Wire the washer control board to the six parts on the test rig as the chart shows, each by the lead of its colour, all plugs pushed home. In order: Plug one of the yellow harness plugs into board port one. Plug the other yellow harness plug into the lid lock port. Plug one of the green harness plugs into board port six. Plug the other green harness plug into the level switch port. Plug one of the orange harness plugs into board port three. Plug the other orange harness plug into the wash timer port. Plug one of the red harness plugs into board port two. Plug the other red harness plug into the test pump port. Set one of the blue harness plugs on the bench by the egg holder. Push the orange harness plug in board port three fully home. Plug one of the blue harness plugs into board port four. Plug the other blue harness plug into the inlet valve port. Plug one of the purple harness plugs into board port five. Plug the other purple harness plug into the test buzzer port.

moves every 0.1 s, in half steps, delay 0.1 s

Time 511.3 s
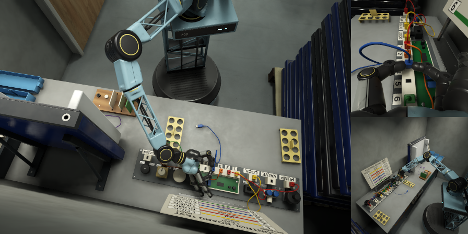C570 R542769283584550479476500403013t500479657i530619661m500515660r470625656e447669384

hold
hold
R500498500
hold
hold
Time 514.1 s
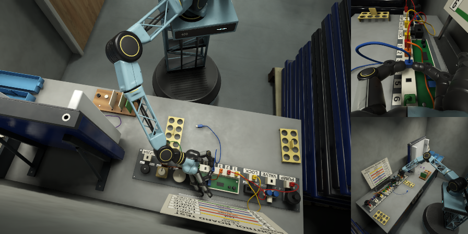C570 R542771283584550479476500403013t500479657i530619661m500515660r470625656e447671383

hold
hold
hold
hold
R502508500
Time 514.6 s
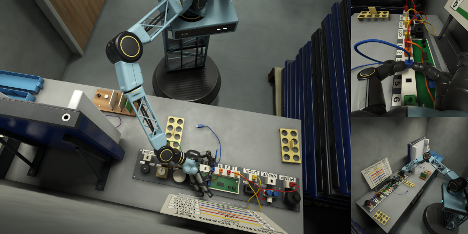C570 R542771283584550479476500403013t500479657i530619661m500515659r470625656e447671383

R500498500
R500496500
hold
hold
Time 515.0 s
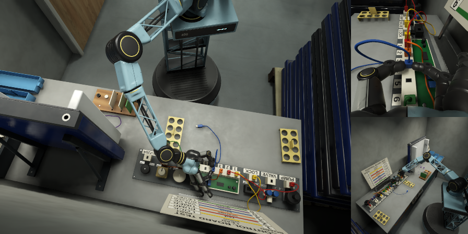C570 R542771283584550479476500403013t500479657i530619661m500515660r470625656e447670383

hold
Rt500514492i500496504m500478487r500500501
Rt500505498i500499501m500492497
Rt500499500i500500499m500499500r500499500
Rm500501500r500500499
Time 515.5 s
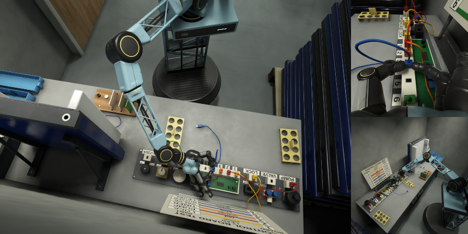C570 R542771283584550479476500403013t500479658i530618663m500515660r470626655e447670383

Rt500499499r500500499
Rt500499499m500501499
Rt500497499i500501500m500502499
Rt500493500i500502499m500508500r500501500
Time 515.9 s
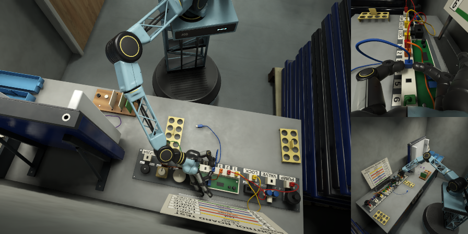C570 R542771283584549479476500403017t500477657i530619661m500517660r470624656e447671383

Rt500492500i500503499m500512500
Rt500495500i500504497m500509500
Rt500499500m500504500r500499501
Rt500500501i500501499
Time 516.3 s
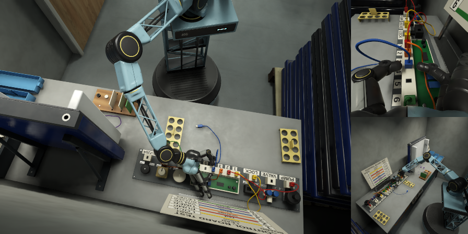C570 R542771283584549479476500403034t500470657i530623659m500528660r470625656e447670383

Ri500505496
Ri500505496
Ri500502498
hold
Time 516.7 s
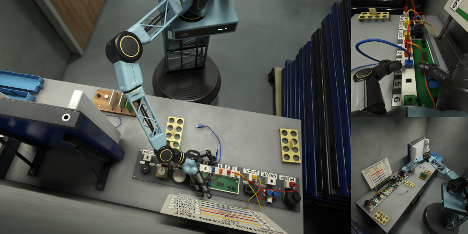C570 R542771283584550479476500403035t500470658i530625657m500528660r470625657e447670383

Ri500501499
hold
R496498502
R490494503
R479486506
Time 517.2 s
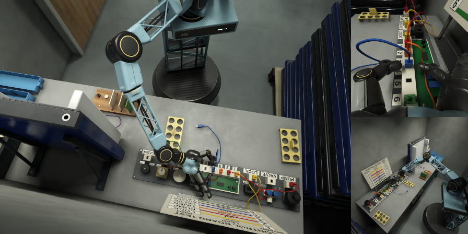C570 R541771283584550479476500403035t500470658i530623658m500528660r470625657e447670384

R467476509
R457462512
R450448515500500502500
R455442524503496508500
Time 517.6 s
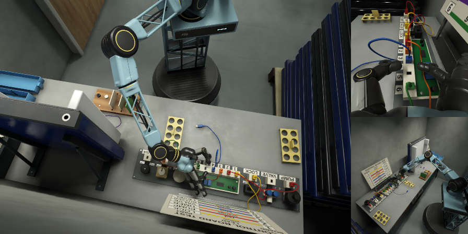C570 R535765285584550479476500403034t500470658i530624658m500528660r470625657e443667387

R470446535506494519500
R492458545509490531500e543388512
R508472557512488541500e563382508
R520488566515486552500e584382504
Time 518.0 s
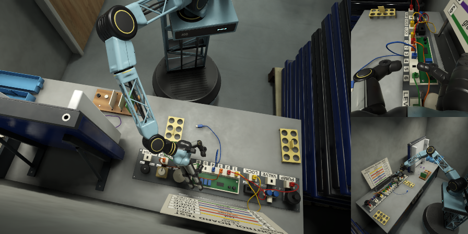C570 R529756292577562485480501402034t500470658i530624658m500528660r470625657e445649392

R523502575514486560500e602382502
R522510581514486566500e614390501
R516516582511488569500e624398502
R510518581509490569500e632410503
